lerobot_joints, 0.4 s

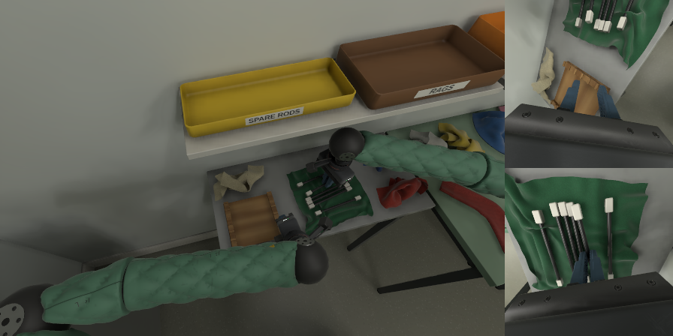R joints 82 38 -78 108 85 -98 -38, 736 -96 39, 0 0 -100, 96 29 0, 7. L joints 95 45 -96 139 52 -87 18, 615 87 74, 62 -5 -79, -78 -21 -59, 34. Torso joints 452. Base. Camera 417 211 748, 52 -9 -85, -21 -98 -3
{"right_j1.pos": 81.6, "right_j2.pos": 37.8, "right_j3.pos": -78.0, "right_j4.pos": 107.8, "right_j5.pos": 85.5, "right_j6.pos": -98.2, "right_j7.pos": -38.0, "right_grip.pos": 6, "left_j1.pos": 95.5, "left_j2.pos": 44.7, "left_j3.pos": -95.6, "left_j4.pos": 139.4, "left_j5.pos": 52.5, "left_j6.pos": -86.9, "left_j7.pos": 18.4, "left_grip.pos": 31, "t1.pos": 452.0, "forward.pos": 0.0, "left.pos": 0.0, "turn_left.pos": 0.0}

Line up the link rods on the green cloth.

{"right_j1.pos": 81.1, "right_j2.pos": 38.4, "right_j3.pos": -77.7, "right_j4.pos": 110.1, "right_j5.pos": 85.5, "right_j6.pos": -98.4, "right_j7.pos": -31.8, "right_grip.pos": 5, "left_j1.pos": 95.5, "left_j2.pos": 44.7, "left_j3.pos": -95.6, "left_j4.pos": 139.4, "left_j5.pos": 52.5, "left_j6.pos": -86.9, "left_j7.pos": 18.4, "left_grip.pos": 31, "t1.pos": 452.0, "forward.pos": -0.1, "left.pos": 0.0, "turn_left.pos": 0.0}
